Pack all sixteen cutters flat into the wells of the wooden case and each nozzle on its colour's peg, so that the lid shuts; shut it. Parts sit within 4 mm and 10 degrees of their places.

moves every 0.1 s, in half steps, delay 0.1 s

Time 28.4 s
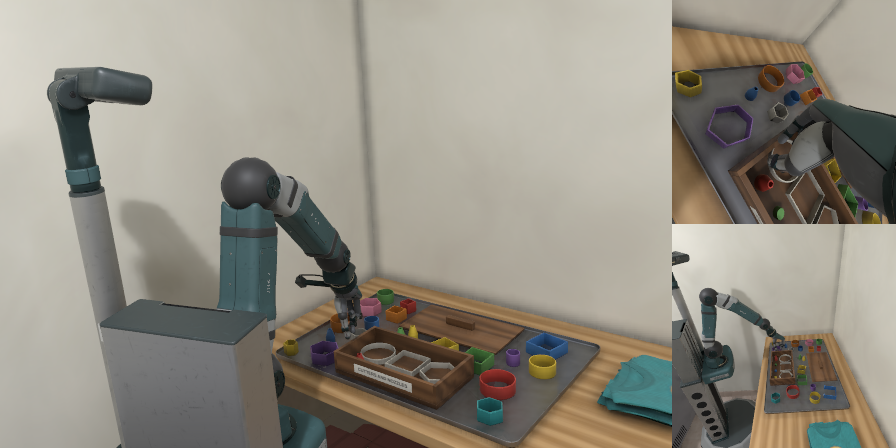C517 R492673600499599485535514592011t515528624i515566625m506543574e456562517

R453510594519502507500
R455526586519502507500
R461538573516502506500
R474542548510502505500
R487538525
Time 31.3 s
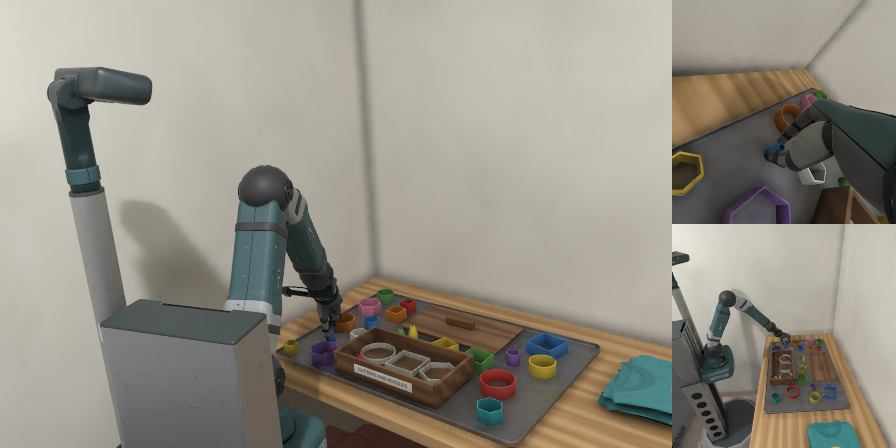C517 R479687627493600503537500593005t515533625i515562626m506543574e460570540

R505468492500502500500t500508498i501494499m500500497
R515450479498504501500m500500497
R529440460497510502500m500500497
R543442444495514503500
R553452430492518503500t501506499m500500497
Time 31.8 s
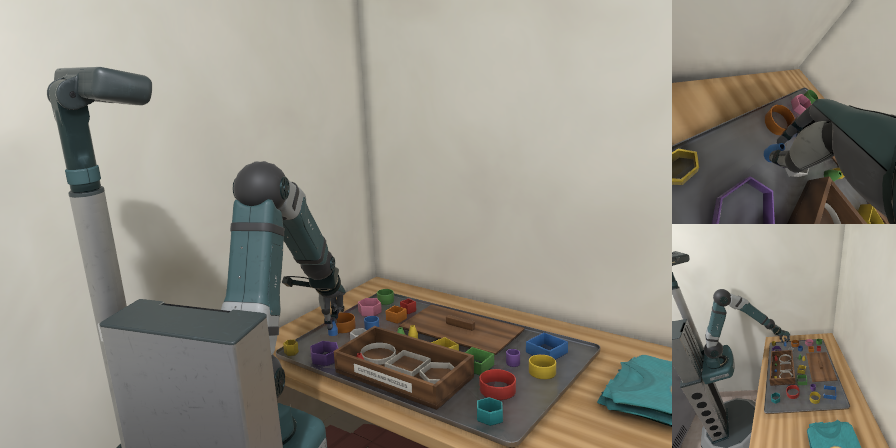C517 R482678623492600502540501591004t515534624i516562626m507544570e458566531

R559466422491520504500
R561476418492524505500
R564482414493526504500
R565488413493526504500
R565496413492526505500
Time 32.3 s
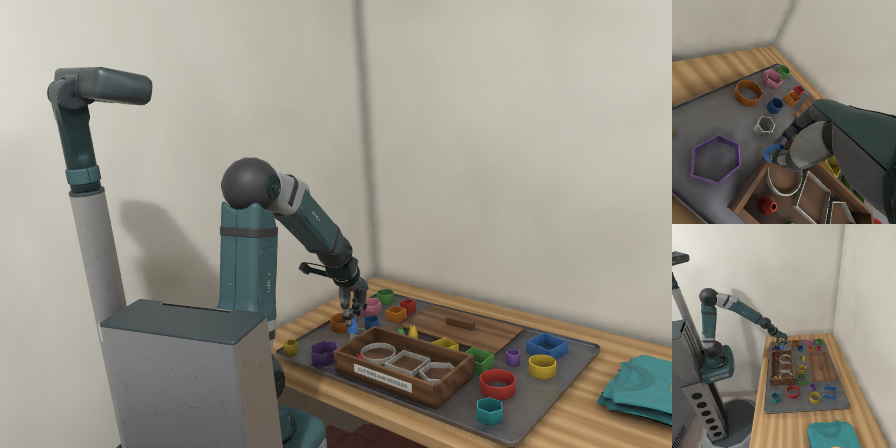C517 R496669602488599498557508582004t515534625i516561626m507544567e456562515

R567502412492528505500
R569508411492528505500
R569514411492530505500
R565524416494530506500
R559532422494526506500
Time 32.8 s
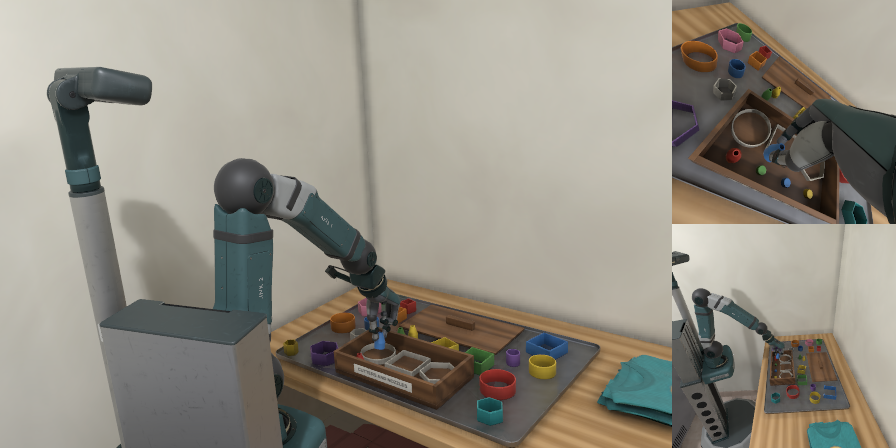C517 R511670580482598496575517564004t515534625i516561626m507544567e455561508

R546536438495520503500
R532536461497512502500
R518528479498506501500
R510516489
R506506494
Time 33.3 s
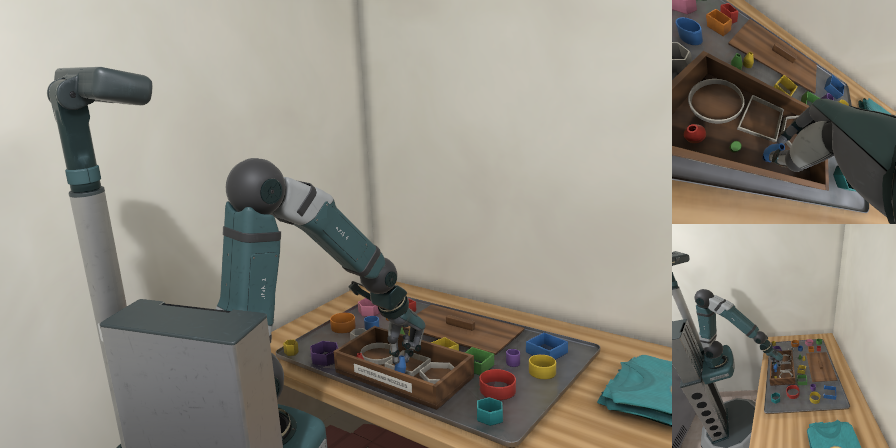C517 R520678568478597496584521550004t515534625i516561626m507544567e460561510

R502504496
hold
hold
hold
R502504499500502500500
R503510501
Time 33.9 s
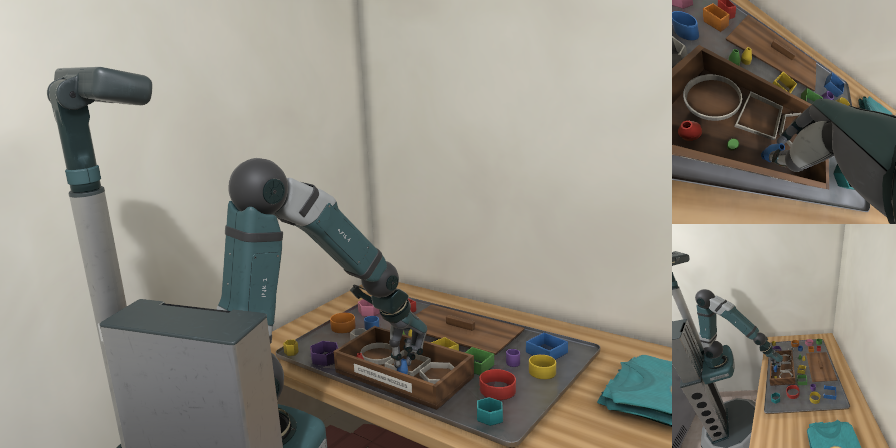C517 R521679567478597496584521550004t515534625i516561626m507544567e461561510

R500518500
R497522499
R497518499
R500512500
hold
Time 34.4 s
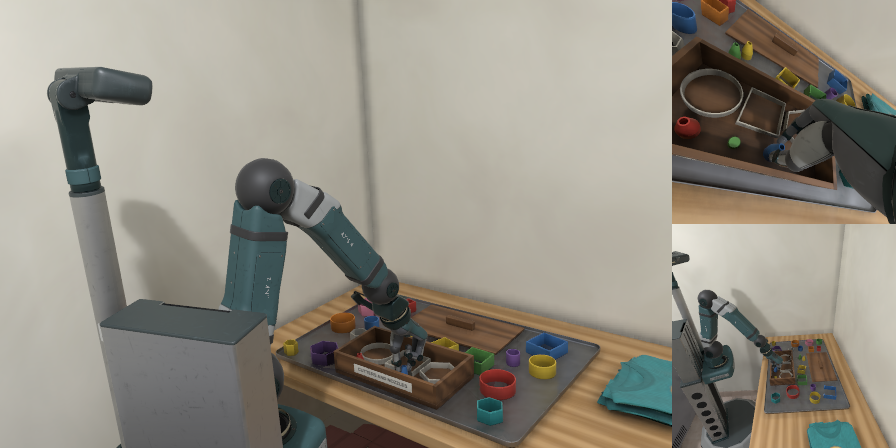C517 R521683567478597496584521550004t515534625i516561626m507544567e463562512

hold
Rt502506498
hold
hold
R500502500t500503499i500497499
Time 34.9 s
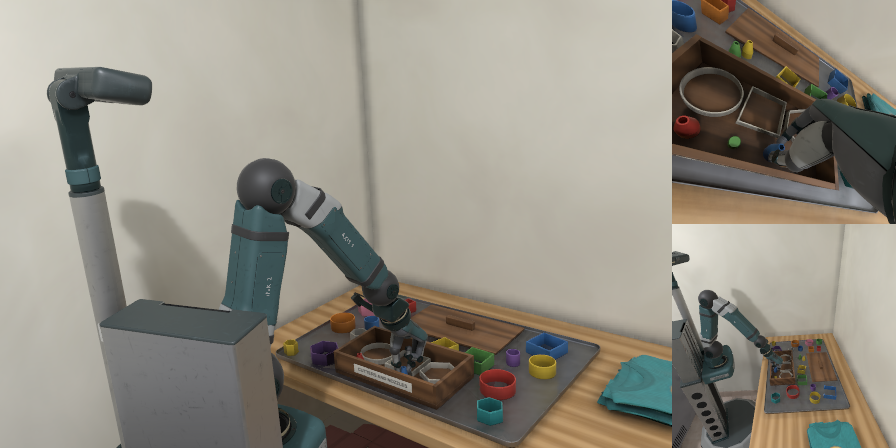C517 R521684567478597496584521550004t516533625i516561626m507544567e464562513

Rt499500500i500501500
Rt500498500i500503500
R500502500t500496500i500505500
Rt500494500i500506500m500500502
Ri500503500m500501503
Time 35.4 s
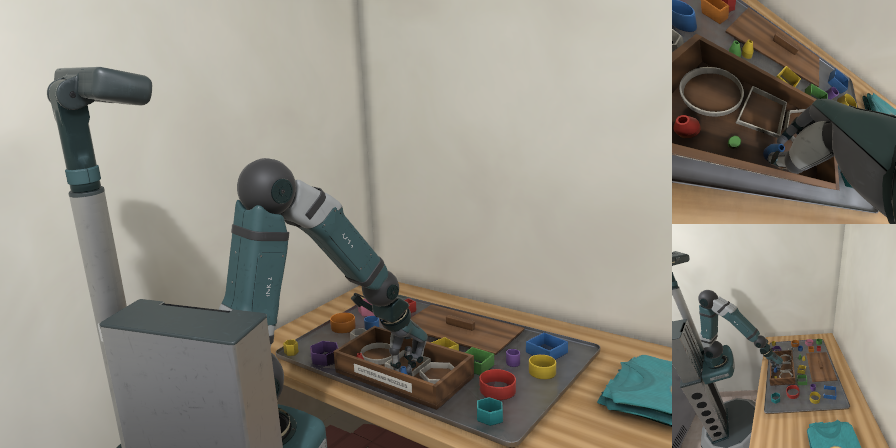C517 R521684567478597496584521550008t516531625i516563626m507544567e464562513

Rt500498500m500501504
Ri499499500m500501503
R500488504502498499500
R500470514501496497500m499500502
R501458535500488496500t500501500
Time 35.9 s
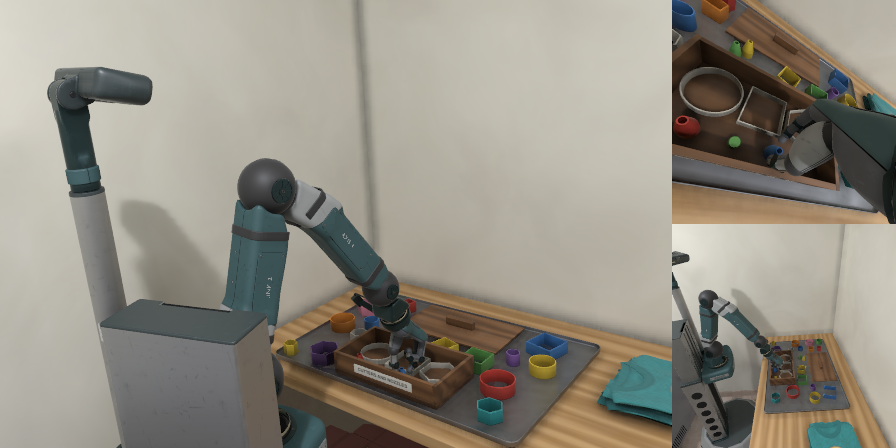C517 R521683567478598496584521550014t515527625i515566626m507545571e463562513

R501456561500478493500m500500502
R502462584501472490500
R502472596502468489500m500500501
R502482603503468486500m500499501
R501492606503468486500
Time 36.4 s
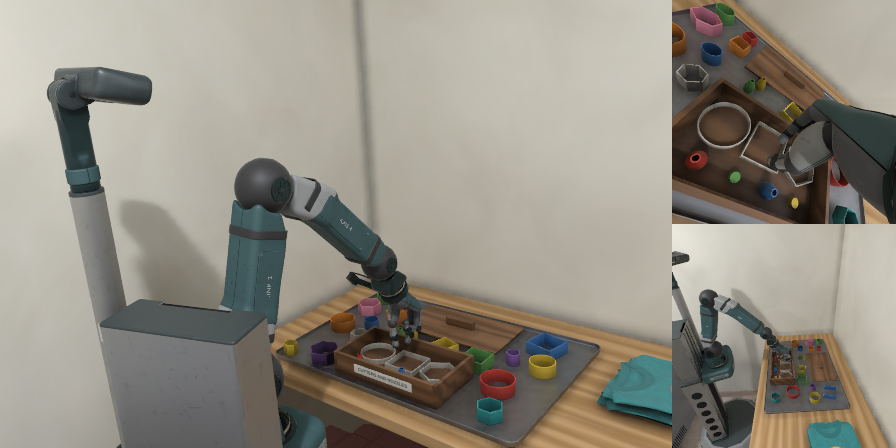C517 R522673583486599493573515566012t516528625i515566626m506544573e463562515

R500500607505468485500
R500510607505470485500
R499522603505474485500
R499534591506476487500
R498538568505482490500
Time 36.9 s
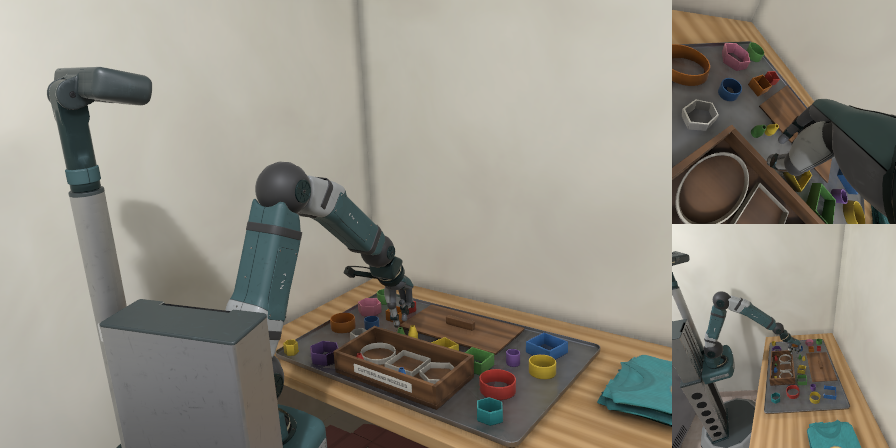C517 R524674611501600494553505584012t516528625i515566626m506543574e470568530

R499538539503490493500
R499530517
R497518507
R498506504502500499500
hold
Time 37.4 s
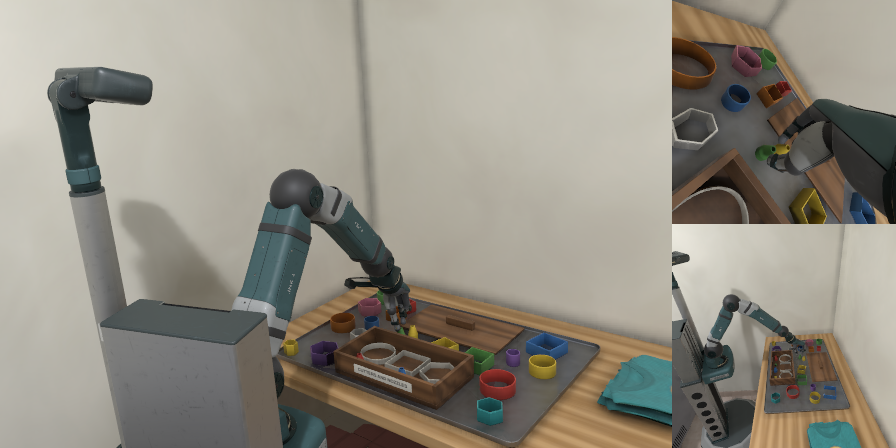C517 R524682621507600496546501589012t516528625i515566626m506543574e474573539

R500502500
hold
hold
hold
R500510500t500498500i500502500
R500520500
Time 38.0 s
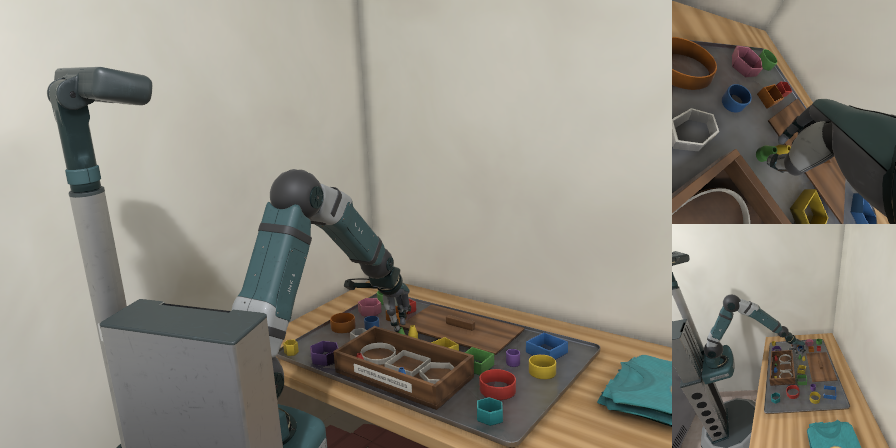C517 R524683621507600496546500589012t516528625i515566626m506543574e474573539

R500524500
R500518500
R499510498
hold
hold
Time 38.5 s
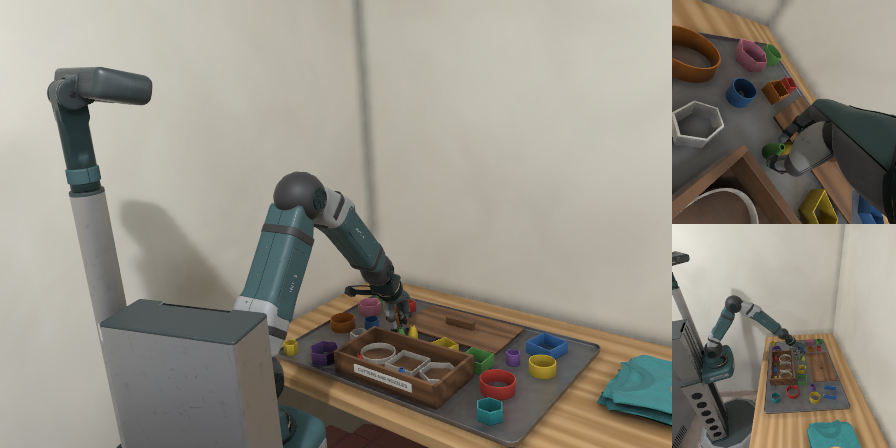C517 R524687621507600496546500589015t515526625i515568626m506543574e475575541

hold
Rt500507500i500494500
hold
Ri501493500
Rt500506500i501493500
Rt500501499i500497499
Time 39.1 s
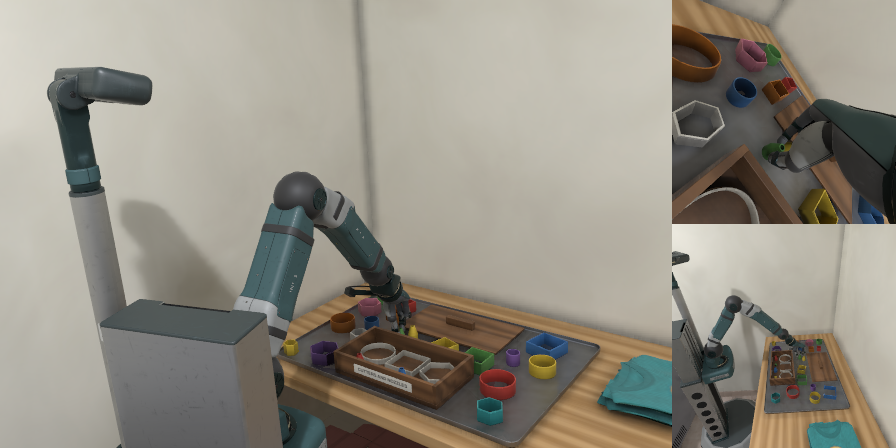C517 R524687621507600496546500589006t515532625i516562626m506543574e475575541

Rt500505498i500495498m500500499
R500490500t500506498i500494498m500500497
R500468500t500508498i501494498
R497444488498500501500m500500497
R491428470497500502500t501506498m500500497
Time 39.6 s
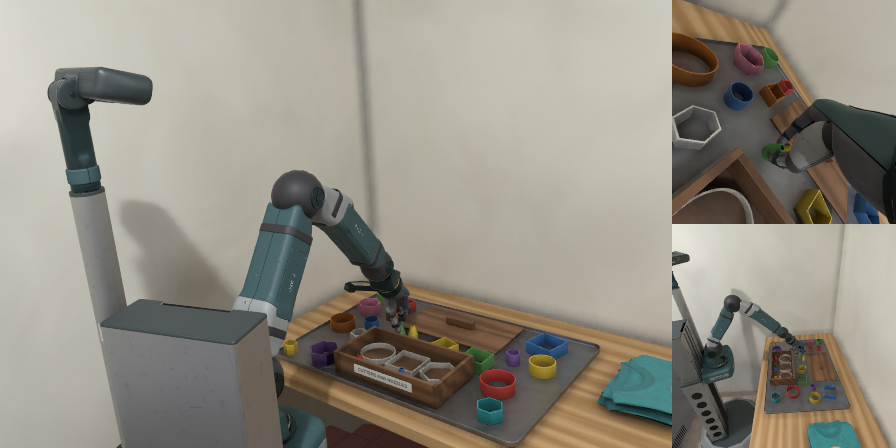C517 R524683621507600496546500589004t515533624i515560626m507544571e474574540

R484430449495502503500m500500497
R476442430491502504500
R471460414487502506500m500500497
R468476406487504506500
R469494403488504508500
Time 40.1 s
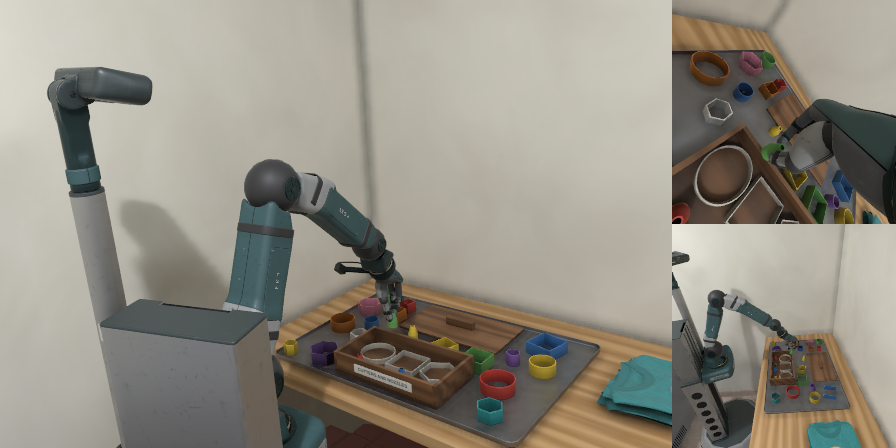C517 R518668604504599489547508588005t515532624i516560625m507544567e465565524

R469510403485504507500
R471526410487504509500
R475540421488506508500
R483546440492504505500
R493540467
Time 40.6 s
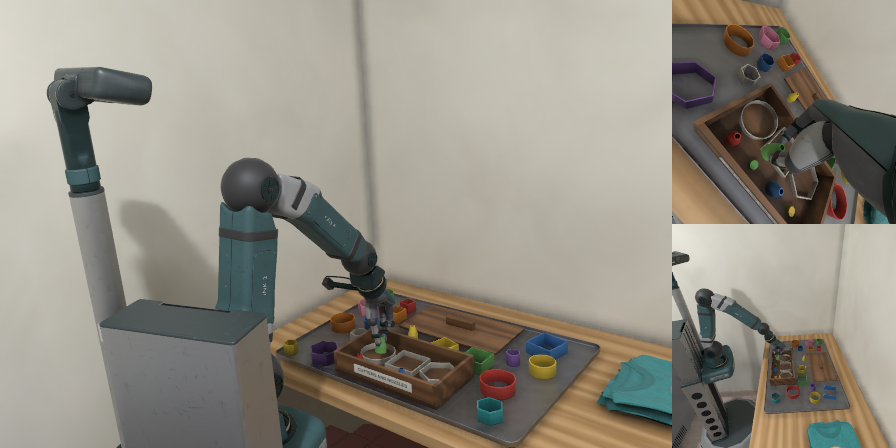C517 R510673581497598480550519584005t516532624i516560625m507544566e457561511

R497530485
R500518493
hold
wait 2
R500502500
hold
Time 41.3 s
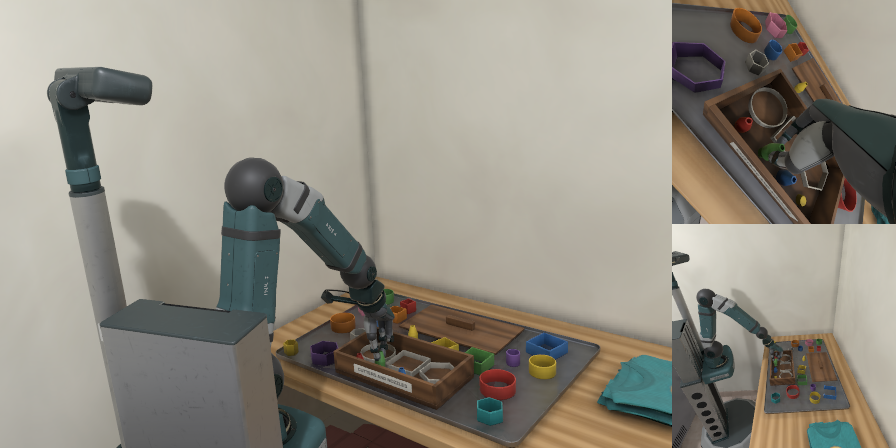C517 R509679577497598478550520584005t516532624i516560625m507544566e458561512

R500500500
hold
R500502500
R501506502500498500500
R499514503
R500520500500498500500
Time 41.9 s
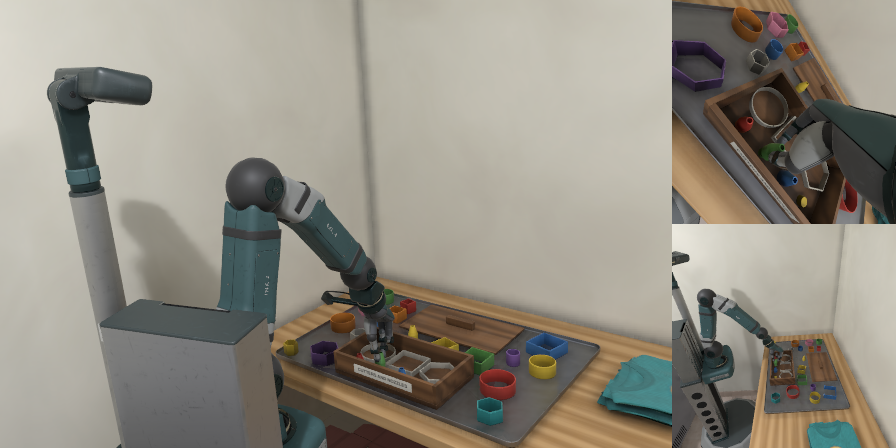C517 R509680577497598478550520584005t516532624i516560625m507544566e459562513

R499522498
R499516498
R500508500
R500504500
R500502500500500500500
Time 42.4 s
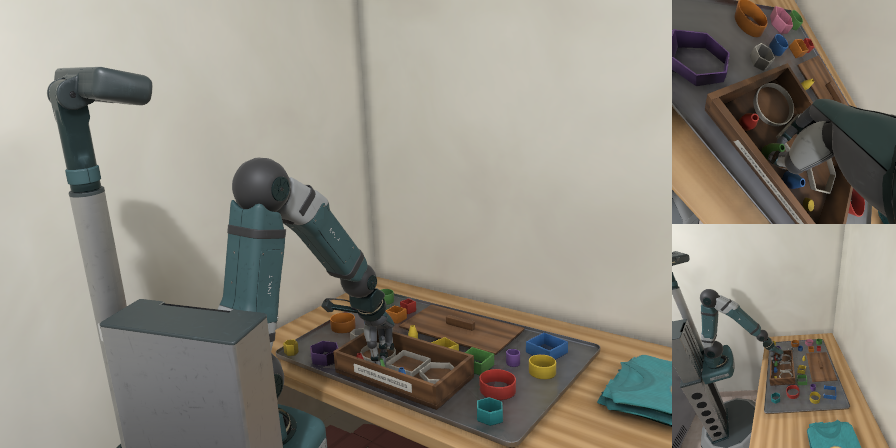C517 R509684577497597478549521585005t515532624i516560625m507544566e461562516

hold
hold
Rt500503500i500497500
Rt500501500i500500501
Rt500498500i500502500
Rt500496499i500504499
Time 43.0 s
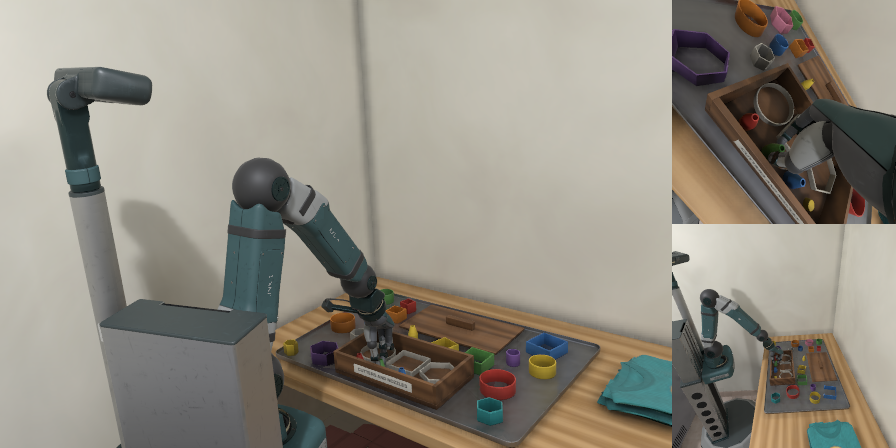C517 R509684577497597478549521585006t515531625i515560626m507544566e461562516

hold
Rt500498500
Ri499503500m500500502
hold
R502488503i500501500m500500502
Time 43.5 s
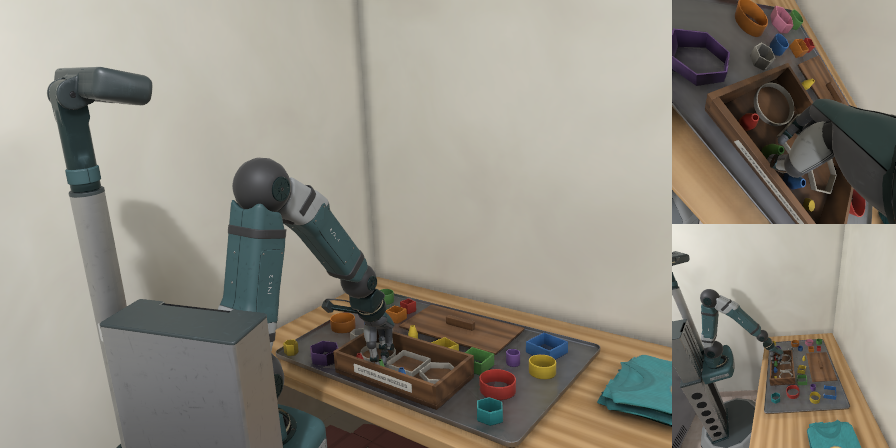C517 R509684577497597478549521585011t515528624i515564625m507544566e461562516

R504472507501502502500m500500502
R513462525504506502500m500500502
R527462549508514502500m500500502
R538470571514518503500m500500502
R542478580517522504500m500500502
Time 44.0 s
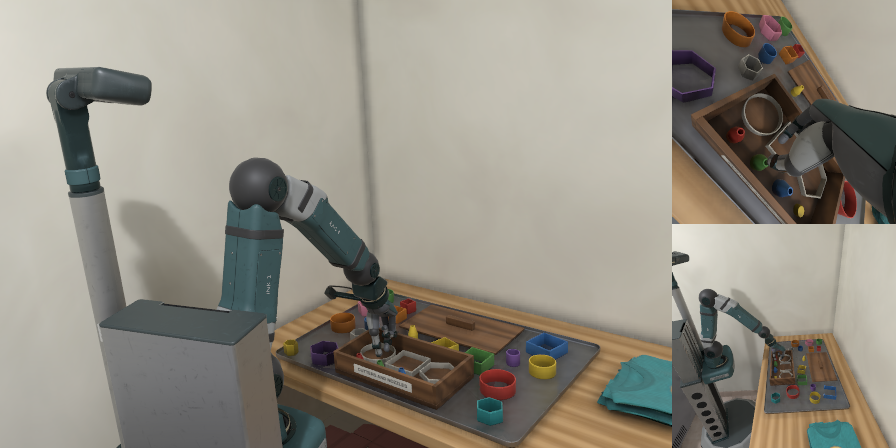C517 R512677583495598481553519583012t515528624i515566625m507544570e461562515

R545484585518522503500m499500502
R546490587519522504500m499500502
R546498587521524503500m500500502
R545506585522524505500m500500502
R542516580521522503500m500500502
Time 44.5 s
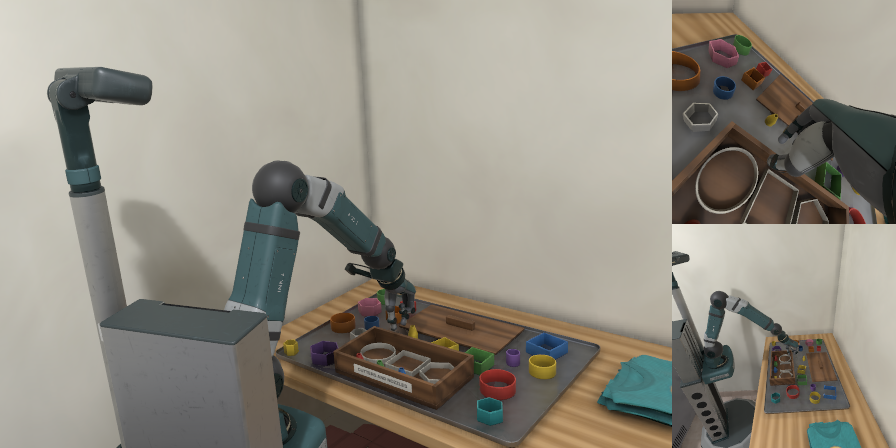C517 R524674606489599499569509572012t515528624i516566625m506543572e469567527

R538528571521518503500
R528536551515514502500
R516534528510508501500
R508526512
R502514503
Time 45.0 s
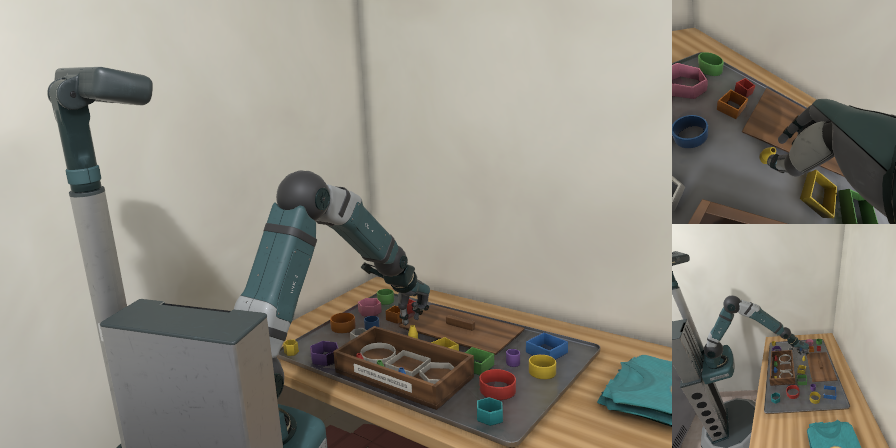C517 R532681622487598514578501562012t515528624i516566625m506543574e477574538

R501508502502500499500
hold
hold
hold
R500510500
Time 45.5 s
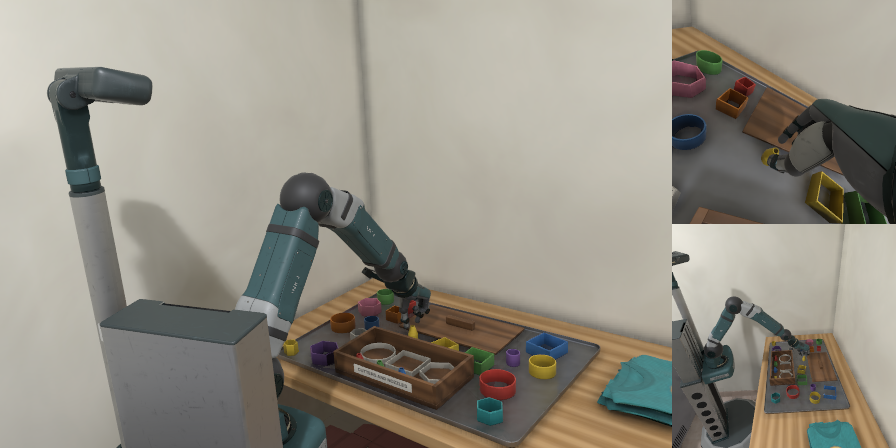C517 R533683623488598516579500562012t515528624i516566625m506543574e478575540

R501520502
R501524502
R501518502
R500510500
hold
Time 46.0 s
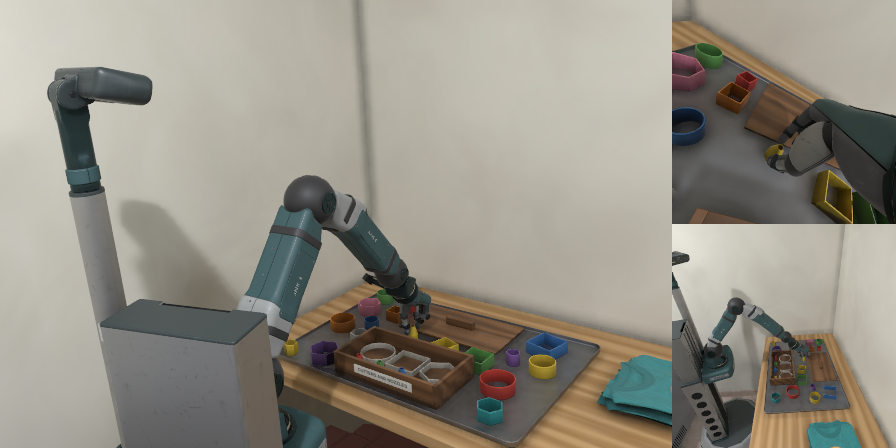C517 R533687623488598516579500562012t515528624i516566625m506543574e479577542

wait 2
Rt500505500i500497500
hold
Ri500497500
Rt500504500i500497500
Rt500504500i500496500
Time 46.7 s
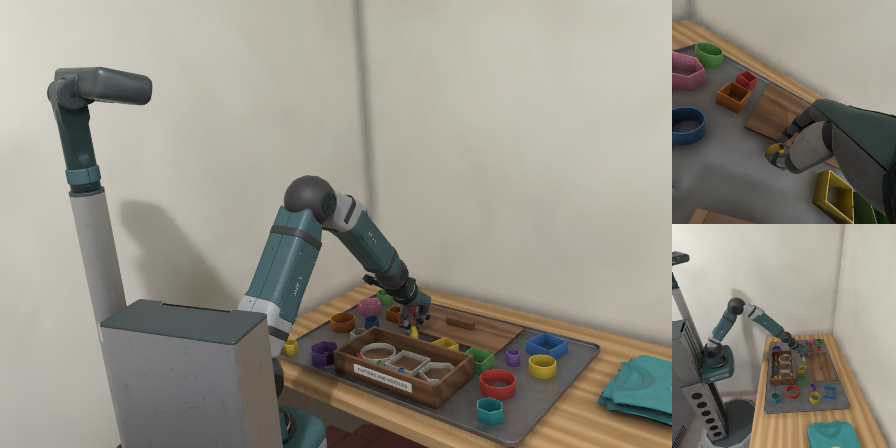C517 R533687623488598516579500562006t515532624i516563625m506543574e480577542

Rt500500499i499500500
Rt500503499i500497499m500500499
Rm500500497
R501488497t500504499
R501466490500502500500m500500497
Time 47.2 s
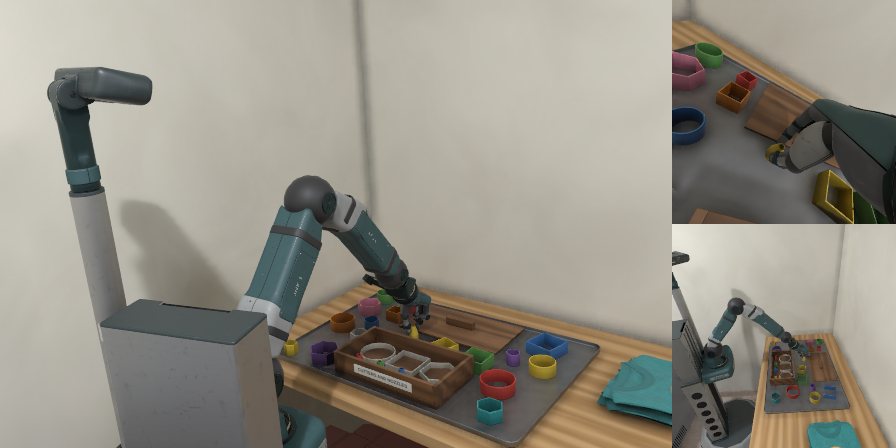C517 R533687623488598516579500562005t515533624i515562625m506543573e480577542

R501446471499506503500i500497499m500500497
R500438445498510504500m500500497
R501442423496512505500
R500452407494514506500t501504499i501496499m500500498
R501466397495518508500t501505499
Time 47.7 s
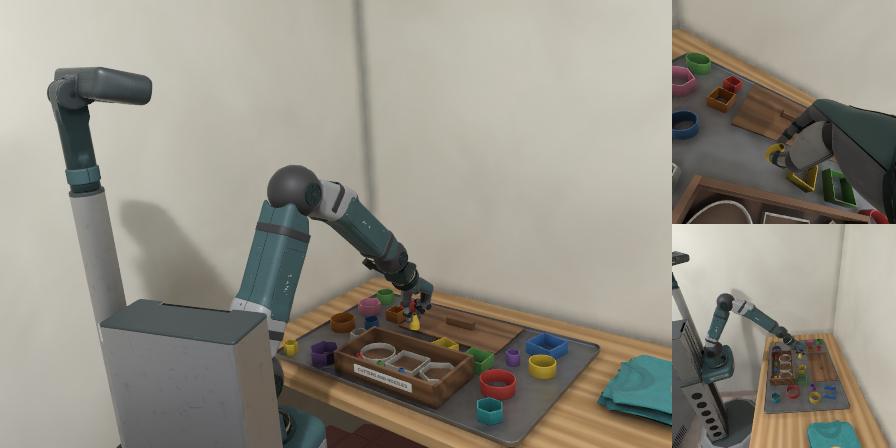C517 R533673610486598516583503556004t515533624i515562625m506544569e474570531

R501476390495520508500m500501498
R501486387495522508500t500505499
R503494386494522509500
R503504386494524509500
R505512385495526508500
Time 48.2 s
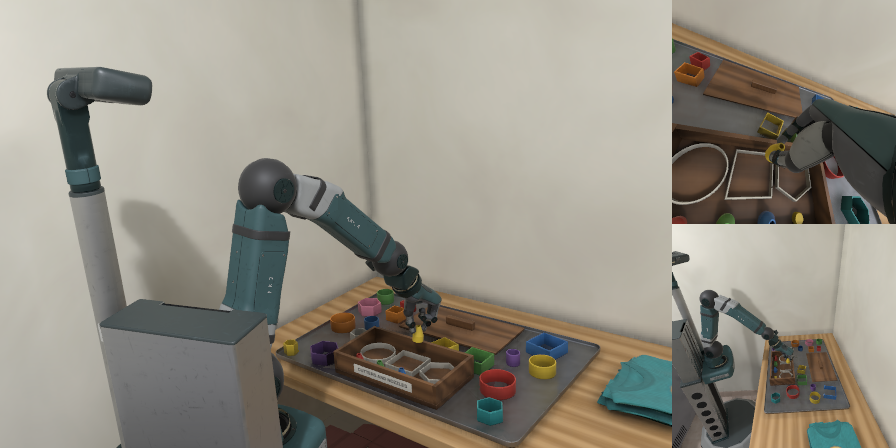C517 R532668582482597515592511539004t515534624i516562625m506545567e464563514

R504522391495526508500
R505532400495524508500
R504538421496518505500
R505538449498512504500
R503530472
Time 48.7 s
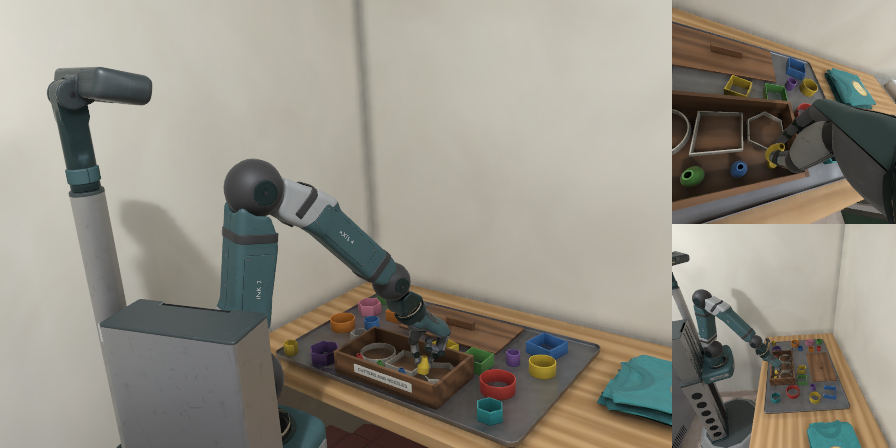C517 R532675558480596517597517519004t515534624i516562625m506545567e459561507

R503518486498502501500
R502508492
hold
hold
hold
R501504502
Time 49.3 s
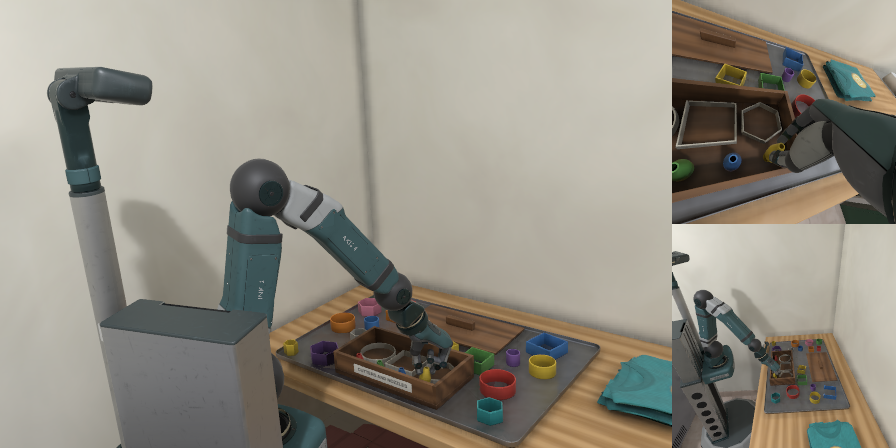C517 R532679556479596517597518517004t515534624i516562625m506545567e461561508

R499510503
R498518501
R497524499
R499520498
R500512500
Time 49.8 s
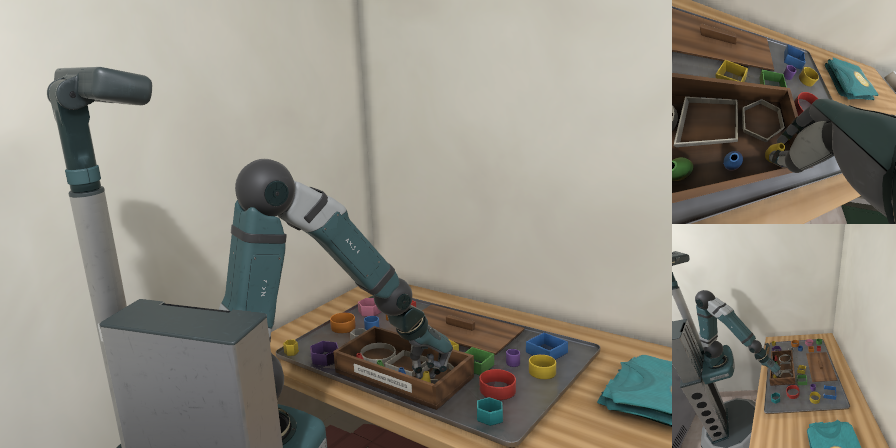C517 R532682556479596517597518517004t515534624i516562625m506545567e464562509

R500506500
hold
hold
Rt501502500i500498500
Rt500501500i500501500
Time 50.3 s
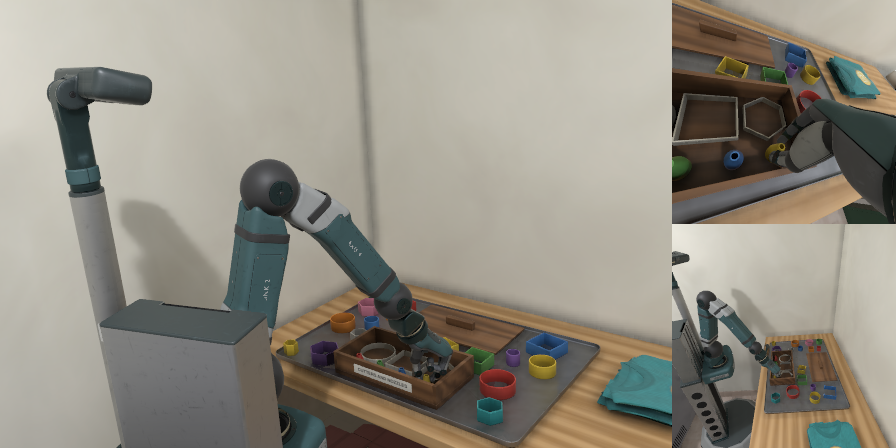C517 R532684556480596517597518517005t515534624i516562625m506545567e465562510

Rt500498500i500502500
Rt500497500i500504500
hold
Ri500501500
Rt500498500m500500501
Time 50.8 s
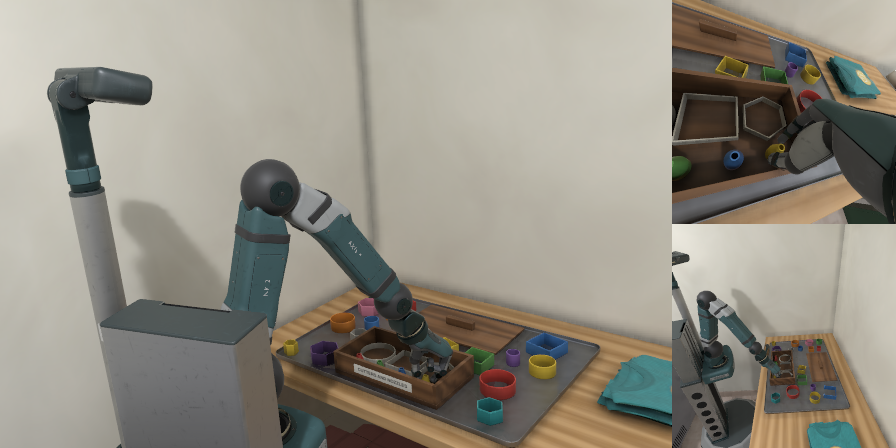C517 R532684556479596517597518517010t515530625i516565625m506545567e465562510

Rm500500502
R506490501499498498500t500498500i499501500
R514470507499496498500m500500502
R536456520498494497500m500500502
R562454534496488493500m500500502
